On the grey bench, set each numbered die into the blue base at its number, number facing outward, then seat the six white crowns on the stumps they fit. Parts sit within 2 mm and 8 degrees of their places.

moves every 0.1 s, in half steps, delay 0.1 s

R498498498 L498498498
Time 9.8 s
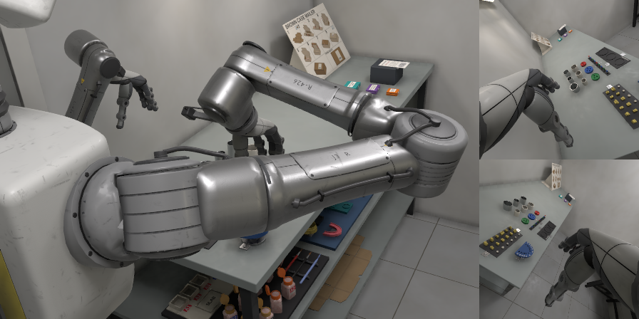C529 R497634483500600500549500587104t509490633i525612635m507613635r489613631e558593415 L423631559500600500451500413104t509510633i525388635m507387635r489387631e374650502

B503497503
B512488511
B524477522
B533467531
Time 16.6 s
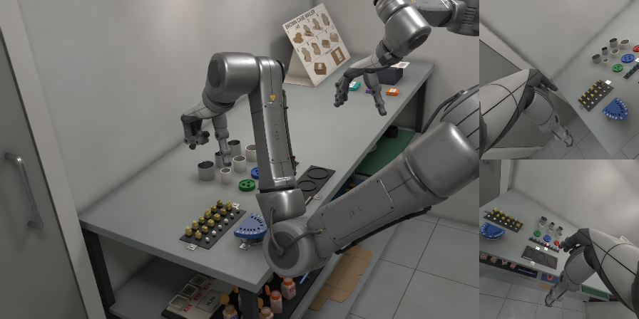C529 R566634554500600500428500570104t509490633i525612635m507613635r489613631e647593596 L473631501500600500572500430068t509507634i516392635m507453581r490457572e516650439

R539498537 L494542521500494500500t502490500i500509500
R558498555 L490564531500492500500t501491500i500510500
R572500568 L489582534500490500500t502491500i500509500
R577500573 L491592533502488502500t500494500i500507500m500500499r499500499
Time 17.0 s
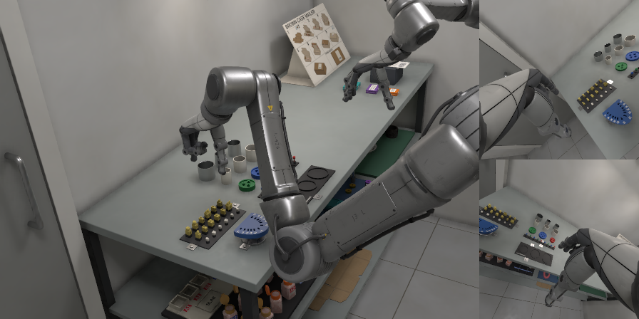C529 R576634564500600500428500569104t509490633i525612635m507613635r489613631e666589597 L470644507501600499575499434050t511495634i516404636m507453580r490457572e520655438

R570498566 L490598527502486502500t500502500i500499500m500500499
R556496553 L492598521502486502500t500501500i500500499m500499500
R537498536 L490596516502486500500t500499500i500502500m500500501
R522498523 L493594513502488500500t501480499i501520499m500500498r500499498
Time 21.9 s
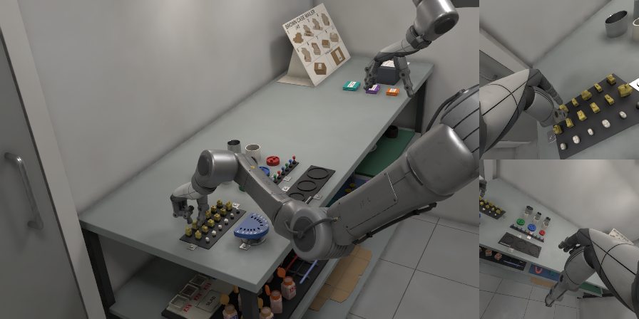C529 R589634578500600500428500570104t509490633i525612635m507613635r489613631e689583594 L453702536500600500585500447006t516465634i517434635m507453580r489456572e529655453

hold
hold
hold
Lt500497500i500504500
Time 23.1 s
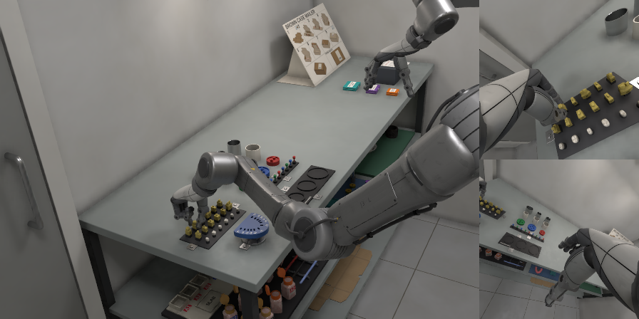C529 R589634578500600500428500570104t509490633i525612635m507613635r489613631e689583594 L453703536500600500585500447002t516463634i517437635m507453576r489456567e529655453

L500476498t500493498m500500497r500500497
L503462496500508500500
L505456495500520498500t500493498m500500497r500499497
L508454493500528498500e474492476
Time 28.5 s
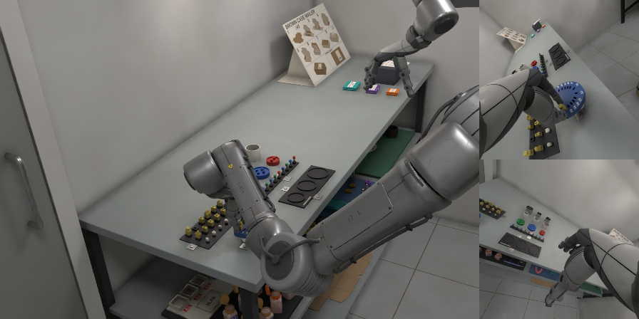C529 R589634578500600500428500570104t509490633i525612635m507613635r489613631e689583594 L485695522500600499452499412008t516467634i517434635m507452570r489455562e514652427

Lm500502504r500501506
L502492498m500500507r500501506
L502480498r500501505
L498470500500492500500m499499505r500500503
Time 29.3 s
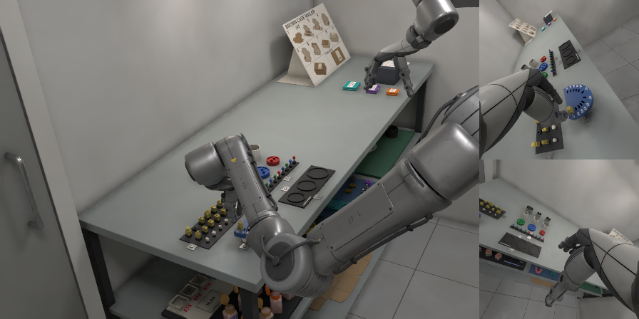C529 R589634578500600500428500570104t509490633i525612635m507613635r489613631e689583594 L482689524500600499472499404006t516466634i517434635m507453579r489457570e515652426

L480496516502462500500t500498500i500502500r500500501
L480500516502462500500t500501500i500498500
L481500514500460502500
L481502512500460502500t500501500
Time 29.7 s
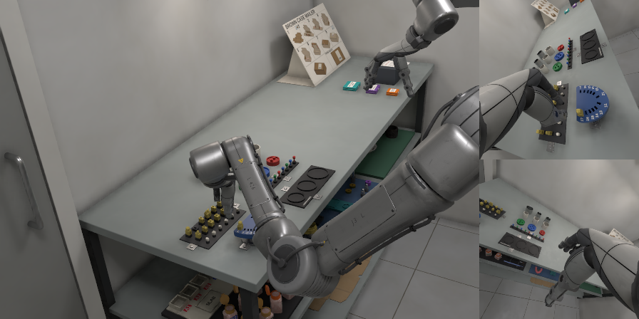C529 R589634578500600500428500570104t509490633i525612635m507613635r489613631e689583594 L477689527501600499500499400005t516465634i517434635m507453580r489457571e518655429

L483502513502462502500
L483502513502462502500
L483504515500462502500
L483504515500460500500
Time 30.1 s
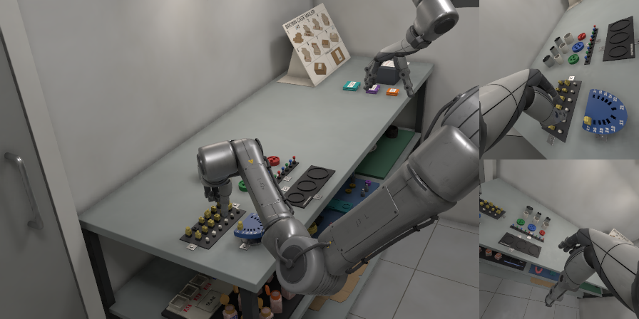C529 R589634578500600500428500570104t509490633i525612635m507613635r489613631e689583594 L473690531500600499531499405006t516465634i517434635m507453580r489457571e522657433

L483502515500460500500
L483504513500462502500
L481504512500462502500
L481506512500462502500
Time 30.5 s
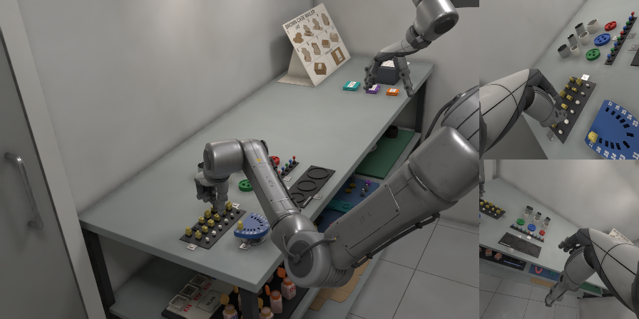C529 R589634578500600500428500570104t509490633i525612635m507613635r489613631e689583594 L469691534501600499553499415006t516465634i517434635m507453580r489457571e526659439

L481506514500462502500
L483510515500460502500
L485514513500460502500
L488518510500464502500e508494530
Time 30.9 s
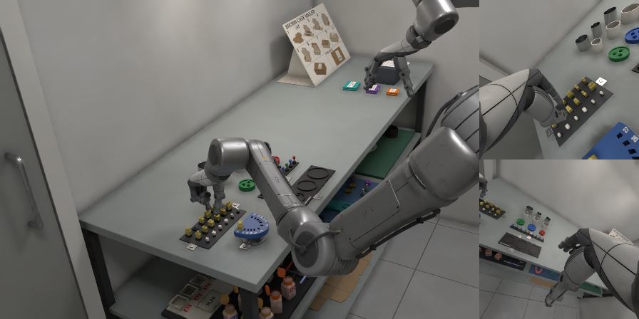C529 R589634578500600500428500570104t509490633i525612635m507613635r489613631e689583594 L465693537501600500575499434006t516465634i517434635m507453580r489457571e530659447

L493522505500468502500e502494519
L498524500500478502500e505498513
L500522498502490502500e506498509
L501516496e503498505
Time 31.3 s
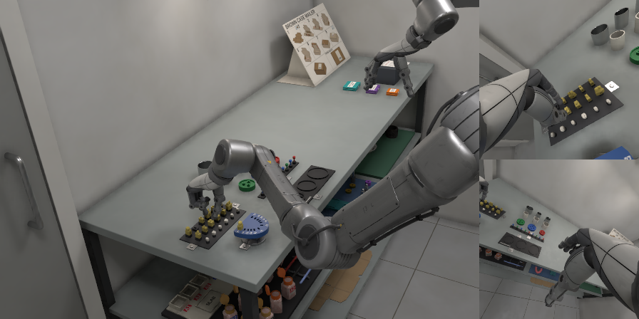C529 R589634578500600500428500570104t509490633i525612635m507613635r489613631e689583594 L464698538500600500585500447006t516465634i517434635m507453580r489457571e531659450

L499506496500500500500e499498504
hold
hold
hold
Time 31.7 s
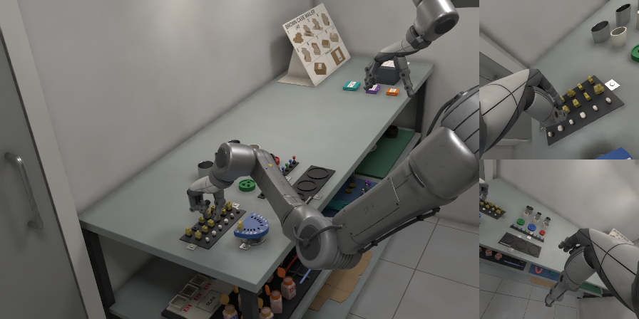C529 R589634578500600500428500570104t509490633i525612635m507613635r489613631e689583594 L464699538500600500585500447006t516465634i517434635m507453580r489457571e531659450

hold
L501506496
L501516496
L500520498
L500516498e492494498
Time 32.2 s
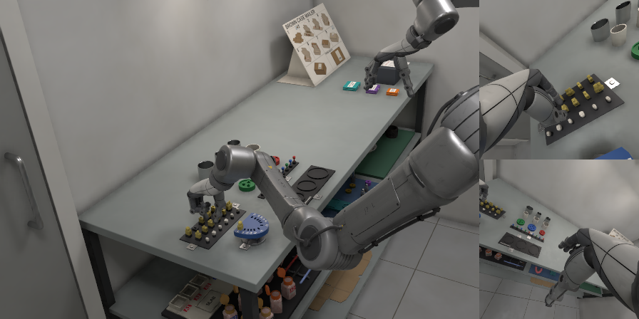C529 R589634578500600500428500570104t509490633i525612635m507613635r489613631e689583594 L464702538500600500585500447006t516465634i517434635m507453580r489457571e532659450

L500508498e491494496
hold
hold
hold
Lt501496500i500503500
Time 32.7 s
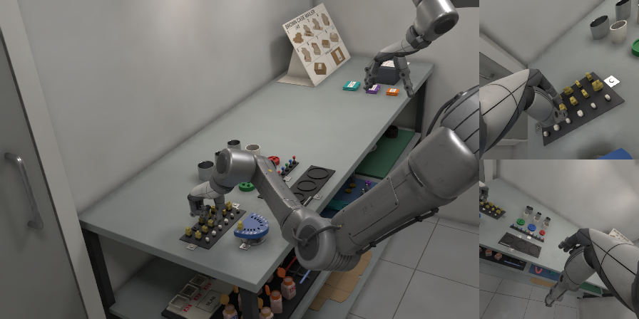C529 R589634578500600500428500570104t509490633i525612635m507613635r489613631e689583594 L464703538500600500585500447006t516465634i517434635m507453580r489457571e531659449

hold
Li500504500
Lt500499500i500502500
Lt500495498i501506498m500500497r500500498
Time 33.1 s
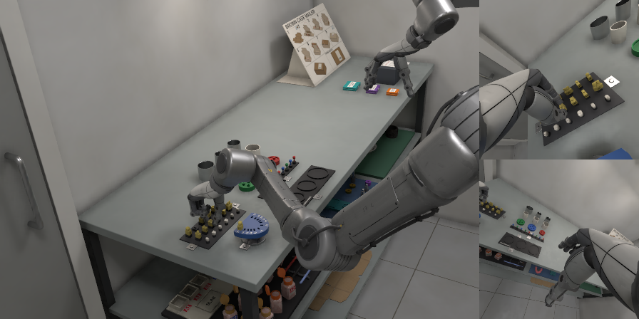C529 R589634578500600500428500570104t509490633i525612635m507613635r489613631e689583594 L464703538500600500585500447003t516463634i517436636m507453580r489457571e531659449

Lt500494498r500500497
Lt500493498i501507498m500500496r500500497
L501496496t500493498m500500497r500500497
L501486496t500493498m500500497r500500497
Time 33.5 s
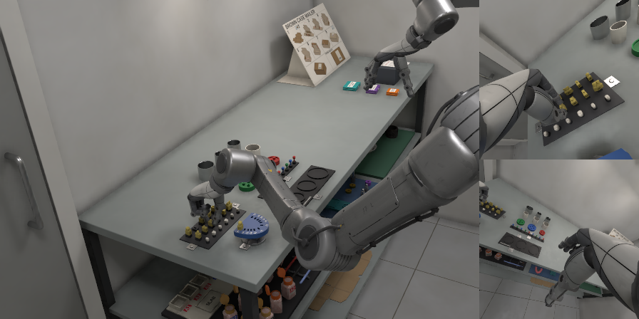C529 R589634578500600500428500570104t509490633i525612635m507613635r489613631e689583594 L464703538500600500585500447002t516463634i517436635m507453577r489456568e531659449

L501474496t500493499m500500497r500500497
L503462496500510500500t500493499m500500497r500499497
L503454495500522500500
L506456491500530500500t500493498m500500497r500499498
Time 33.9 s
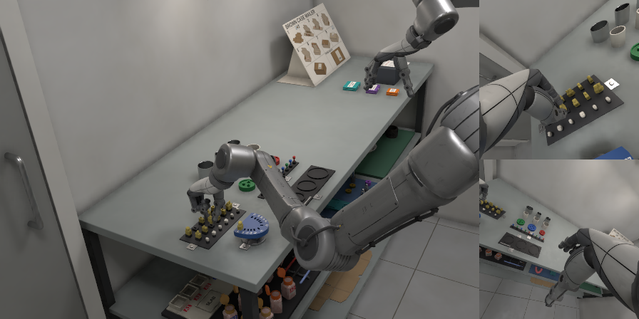C529 R590634578500600500428500570104t509490633i525612635m507613635r489613631e689583594 L464697538500600500582500443002t516463634i517437635m507453573r489456564e529658447

L511462488500534500500
L515468485500536498500t500493498m500499498r500499498
L518472483500538498500
L520478482500538498500
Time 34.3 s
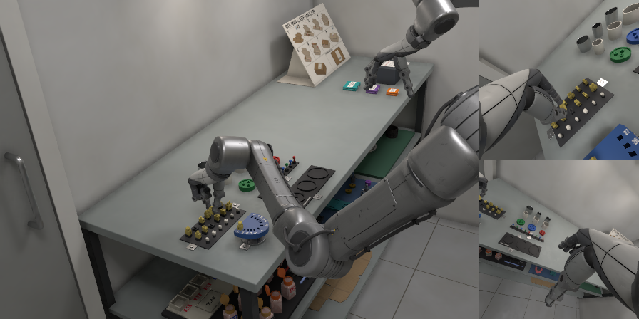C529 R589634578500600500428500570104t509490633i525612635m507613635r489613631e689583594 L467690536500600500566500425002t516462634i517436635m507452570r489455562e524657440

L523482480500536498500
L525486479500536498500
L525490477500538498500
L525492479500538498500
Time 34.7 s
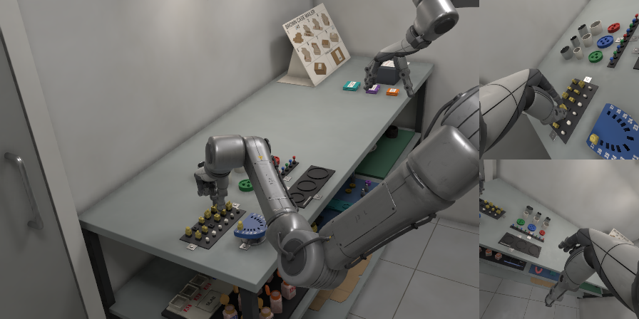C529 R589634578500600500428500570104t509490633i525612635m507613635r489613631e689583594 L472687532500600500543500410002t516462634i517436635m507451570r489454562e520656433

L525494479500538498500
L525496479500536498500
L525498477500536498500
L525498477500538498500
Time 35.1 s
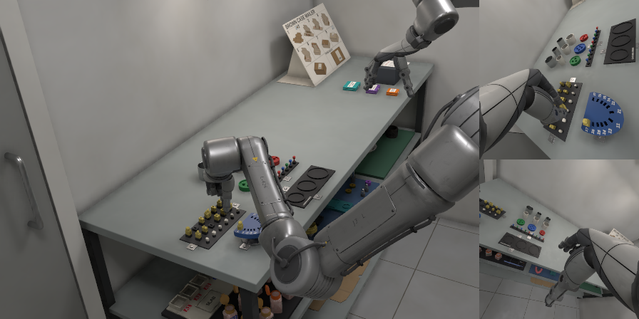C529 R589634578500600500428500570104t509490633i525612635m507613635r489613631e689583594 L477686528500600500518500402002t516462634i517436635m507451570r489454562e517655426

L525498477500538500500
L527500477500536498500t500493498
L528502475500536498500t500493498
L530504476500536498500t500493498
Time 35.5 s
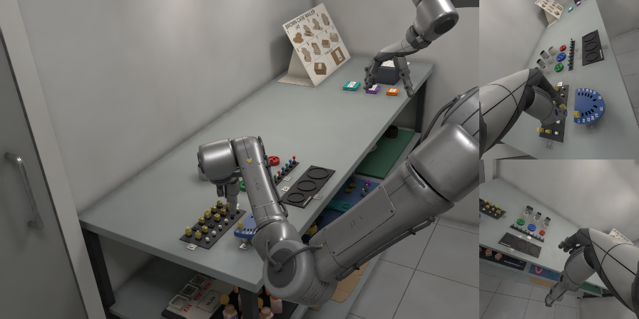C529 R589634578500600500428500570104t509490633i525612635m507613635r489613631e689583594 L483686524500600500491500400002t516462634i517436635m507451570r489454562e514652421

L527508477500536498500t500493498
L520518484500530498500t500493498
L511524488498522500500t500493498
L506524493t500493498
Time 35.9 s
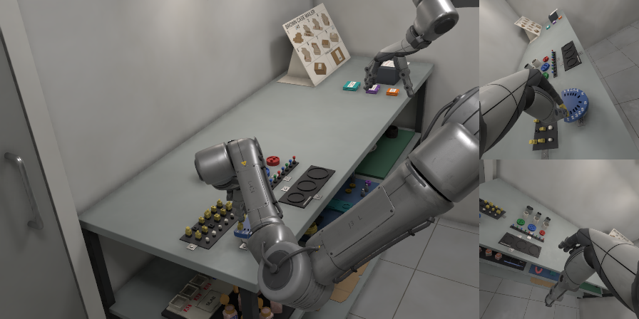C529 R589633578500600500428500570104t509490633i525612635m507613635r489613631e689583594 L487689520500600500467500405002t516462634i517436635m507451570r489454562e512651419

L502520498500504500500t500493498
L502512498t500493498
Lt500493498
Lt500493498
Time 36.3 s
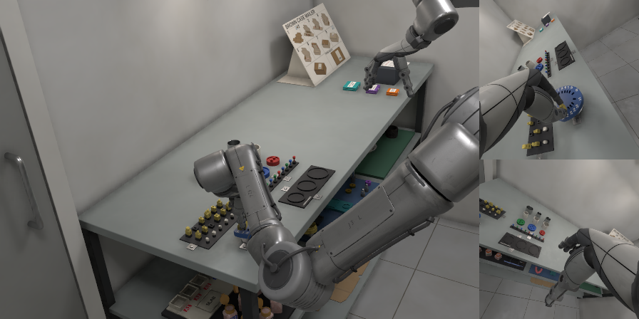C529 R589634578500600500428500570104t509490633i525612635m507613635r489613631e689583594 L488693520500600500464500407002t516462634i517436635m507451570r489454562e513651419

Lt500493498
Lt500493498
Lt500493498
Lt500493498
Lt500493498
L500498498t500493498
L498500500498498500500t500493498
L496500501496498499500t500493498
L498500502t500493498
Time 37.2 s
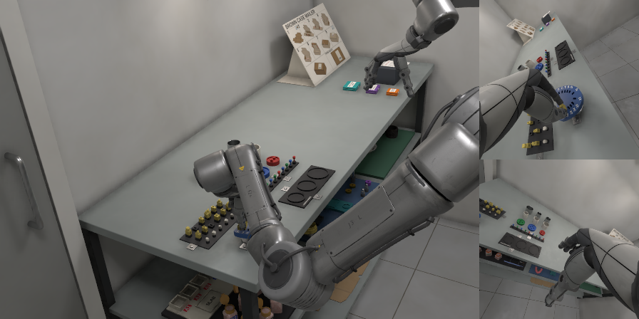C529 R589633578500600500428500570104t509490633i525612635m507613635r489613631e689583594 L487693520500600499465499406002t516462634i517436635m507451570r489454562e513651420

L498502500t500493498
L500506498t500493498
L501506496t500493498
L501508496t499493498
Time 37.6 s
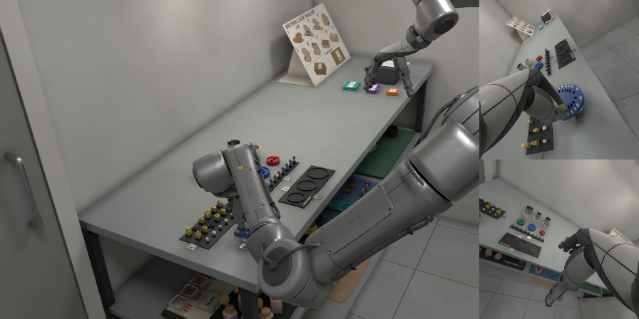C529 R589634578500600500428500570104t509490633i525612635m507613635r489613631e689583594 L487694520500600498465498406002t516462634i517436635m507451570r489454562e513651420

L500508498t499493498
Lt499493498
L502500498t499493498
Lt499493498
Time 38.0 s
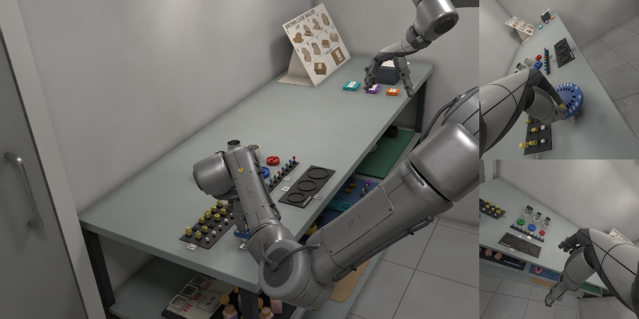C529 R589634578500600500428500570104t509490633i525612635m507613635r489613631e689583594 L487695520500600498465498406002t516462634i517436635m507451570r489454562e513651420

Lt499493498
Lt499493498
Lt499493498
Lt499493498
Lt499493498
Lt500495498i501505498
Lt500498500i500502500
Lt500501500i500499500
hold
Lt500501500i500499500
Li500499500
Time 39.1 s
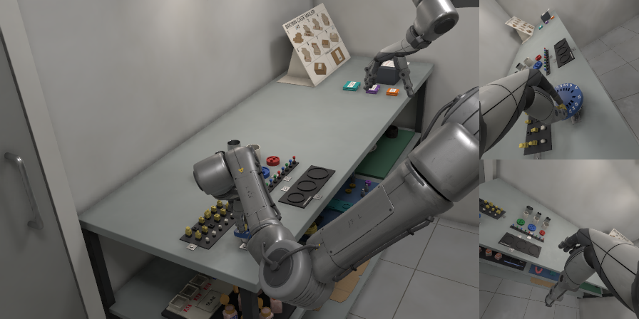C529 R589634578500600500428500570104t509490633i525612635m507613635r489613631e689583594 L487695520500600498465498406005t516464635i517435636m507451570r489454562e513652420

Lt499503500i499497500
Li499496500
Lm500500502r500501502
Li500499500m500502504r500501505
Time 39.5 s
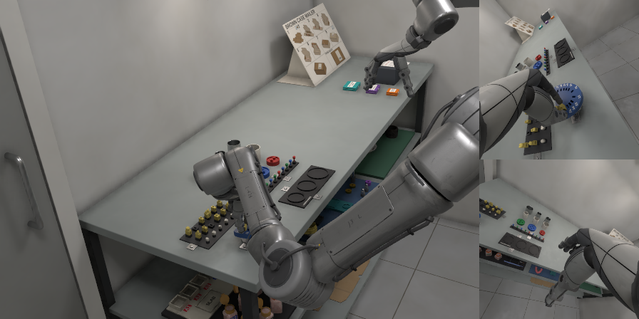C529 R589634578500600500428500570104t509490633i525612635m507613635r489613631e689583594 L487695520500600498465498406009t516467635i516431636m507451571r489455562e513652420

L500496498m500501503r500502507
L500484498m500502505r500501506
L500472500500498500500r500501504
L494466511500486500500m500501504
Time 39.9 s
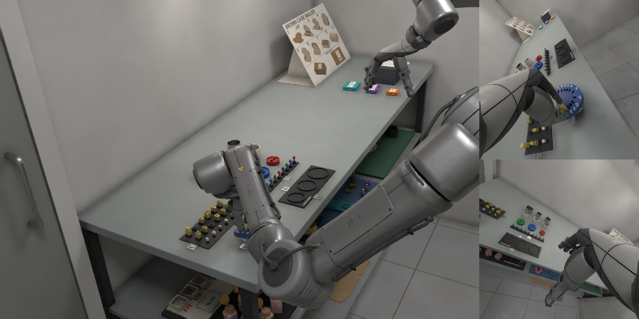C529 R589634578500600500428500570104t509490633i525612635m507613635r489613631e689583594 L487692521500600498466498406008t516467635i517431636m507454576r489457570e512651420

L485470521500472500500t500498500i500502500m500499504r500500502
L479480530500464500500t500495499i500505499m500499502r500499500
L476490536502462500500t500499500i500502500m499499502r500500501
L478498538502462500500
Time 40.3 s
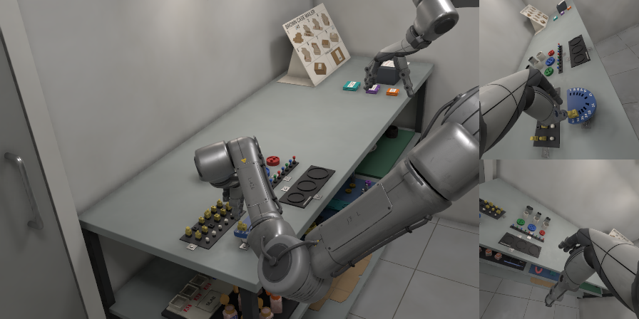C529 R589634578500600500428500570104t509490633i525612635m507613635r489613631e689583594 L483688527501600498488498401004t516464634i517435635m507453580r489456571e513651425

L478502536502460500500t500501500
L479502534500460502500
L481502533500460502500
L481502533502462502500
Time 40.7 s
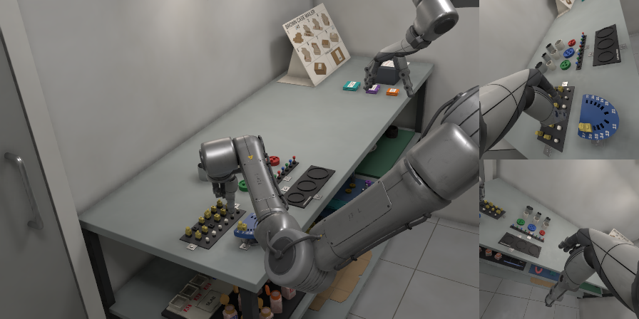C529 R589634578500600500428500570104t509490633i525612635m507613635r489613631e689583594 L478689534502600498517498401006t516465634i517434636m506453580r489457572e517653432

L479504532502462502500
L479504532502460502500
L481504533500460502500
L481502533500460502500
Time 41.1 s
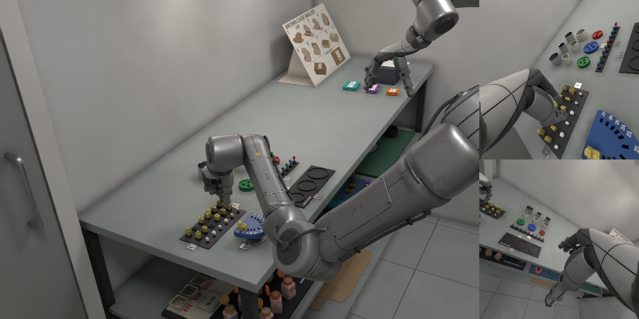C529 R589634578500600500428500570104t509490633i525612635m507613635r489613631e689583594 L473690542502600499544499410006t516465634i517433636m506453580r489457572e521654442

L479502532499460504500
L479506532501460504500
L479506534502462502500
L478512536500462502500e514474562
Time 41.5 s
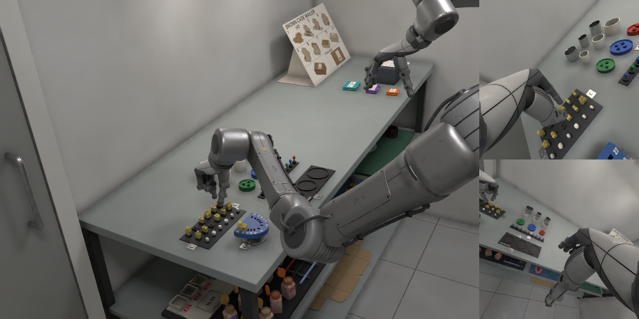C529 R589634578500600500428500570104t509490633i525612635m507613635r489613631e689583594 L469691549501600500568499426006t516465634i517433636m506453580r489457572e525653453

L479514534500462502500e503466556
L485522523500466502500e505474544
L491528512502472502500e511486535
L498528502502484502500
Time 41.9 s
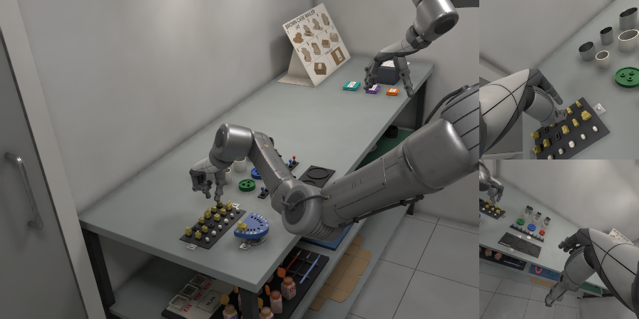C529 R589634578500600500428500570104t509490633i525612635m507613635r489613631e689583594 L465696555501600500583499445006t516465634i517433636m506453580r489457572e526648462

L498522498500494502500
L501514496
hold
hold
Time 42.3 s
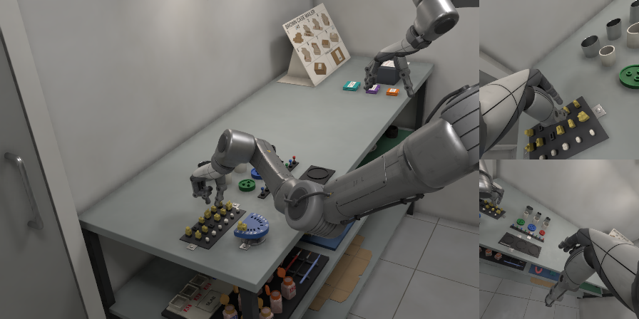C529 R589634578500600500428500570104t509490633i525612635m507613635r489613631e689583594 L465699555500600500585500447006t516465634i517433636m506453580r489457572e528648463

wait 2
L501506496
L501514496
L500516498
L500514498
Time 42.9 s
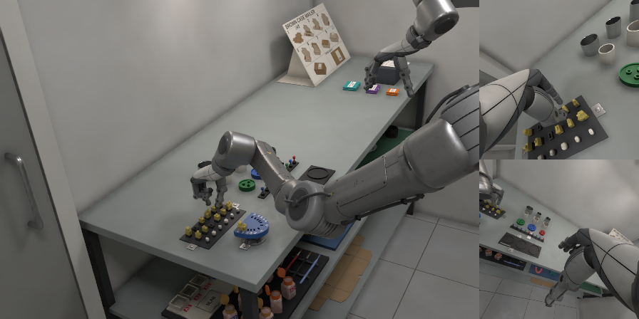C529 R590634578500600500428500570104t509490633i525612635m507613635r489613631e689583594 L465701555500600500585500447006t516465634i517433636m506453580r489457572e528648463

L500508498502500500500
L501502496
hold
Lt500499500i500503500
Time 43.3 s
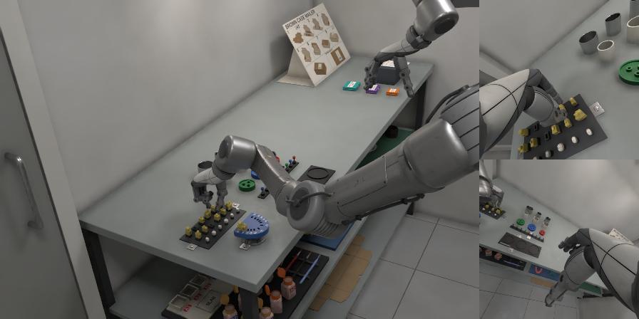C529 R589634578500600500428500570104t509490633i525612635m507613635r489613631e689583594 L465703555500600500585500447006t516465634i517433636m506453580r489457572e528649463

Lt501496500i501506500
Li501506500
Lt500499500i500502499
Lt500495499i500506498m500500499r500500499
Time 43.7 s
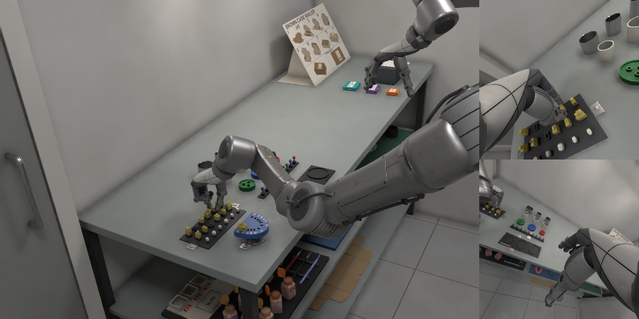C529 R589634578500600500428500570104t509490633i525612635m507613635r489613631e689583594 L465703555500600500585500447003t516464635i517437636m506453580r489457572e528649463

Lt501493498i501508497m501500496r500500497
Li501507498
Lt501491498i501508498m500500497r500500497
L501496496t501491498m500500497r500500497
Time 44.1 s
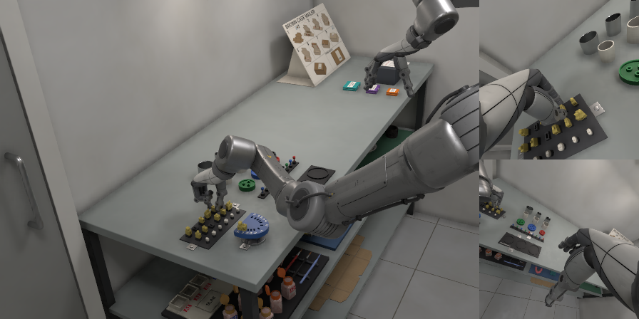C529 R589634578500600500428500570104t509490633i525612635m507613635r489613631e689583594 L465703555500600500585500447002t516464634i517438636m507453577r489457569e528649463

L501486496t501492498m500500497r500500497
L501472496
L501456494500508500500t501492497m500500497r500499497
L504446491500520500500
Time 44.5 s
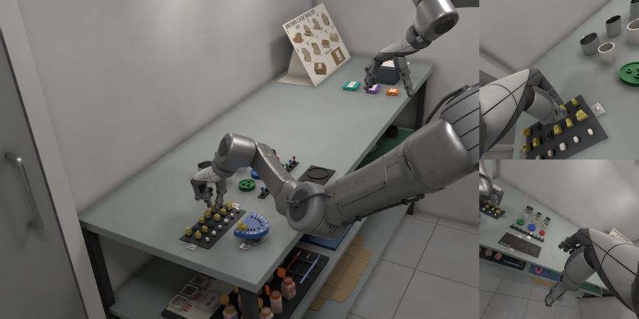C529 R589634578500600500428500570104t509490633i525612635m507613635r489613631e689583594 L465699555500600500585500447002t516463635i517438636m507453574r489457566e527649462

L510444482500530500500t501492498m500500497r500499498
L518450473500534500500
L524464464500536500500t500492498m500499498r500499499
L527474459500538498500
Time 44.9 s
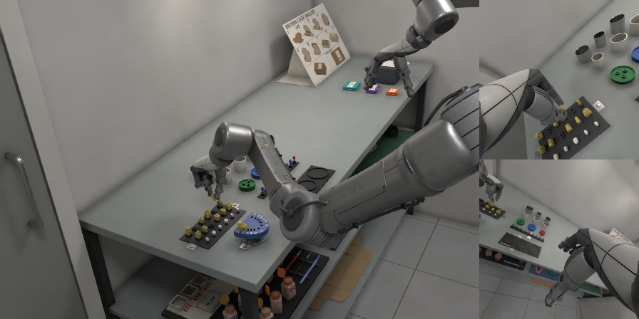C529 R589634578500600500428500570104t509490633i525612635m507613635r489613631e689583594 L468689552499600500571501430002t516463634i517438636m507453571r489455563e523651452

L528484455498538498500
L528490455500538498500
L527494457500538498500
L529498457500538498500
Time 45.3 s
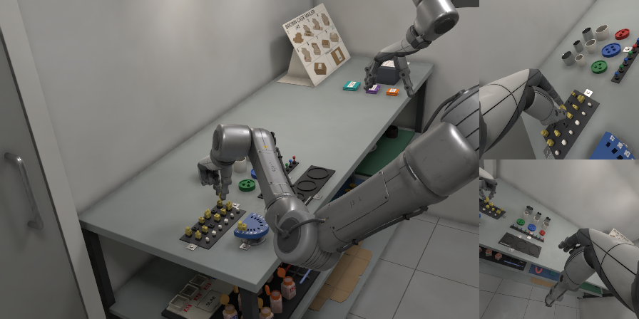C529 R589634578500600500428500570104t509490633i525612635m507613635r489613631e689583594 L473686543499600500550501413003t516463634i517438636m507452570r489455562e519653440

L529500457498538498500
L528500455500538498500
L528498455500538498500
L530498455500538498500
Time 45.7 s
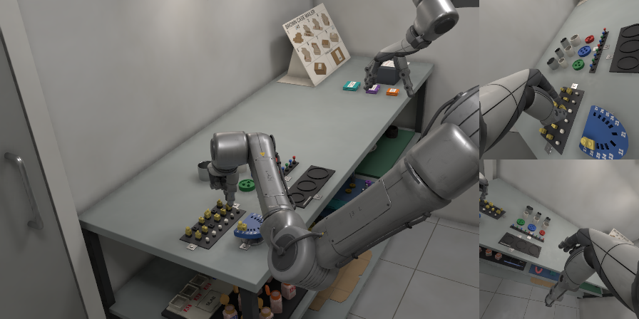C529 R589634578500600500428500570104t509490633i525612635m507613635r489613631e689583594 L479686535499600501524501403003t516463634i517438636m507452570r489455562e516653429

L530500453498538498500
L530500453498538498500
L530502453500536498500
L530508453500534498500
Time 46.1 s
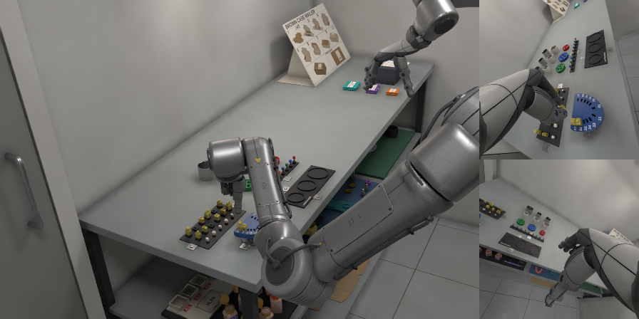C529 R589634578500600500428500570104t509490633i525612635m507613635r489613631e689583594 L486686525499600500497500400003t516463634i517438636m507452570r489455562e513652419

L524520464500528498500
L515528479500520498500
L506528491498510500500
L501522496498504500500
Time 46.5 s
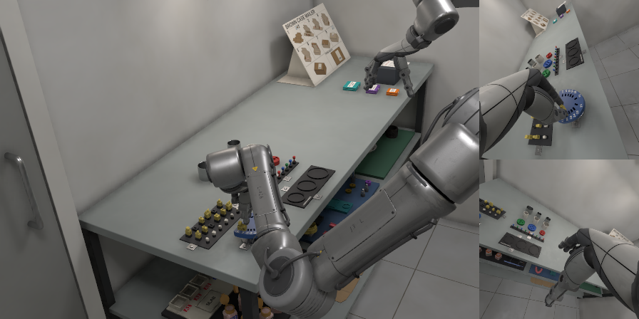C529 R589633578500600500428500570104t509490633i525612635m507613635r489613631e689583594 L490690519500600501480501402003t516463634i517438636m507452570r489455562e513652414

L500512498
hold
hold
hold
hold
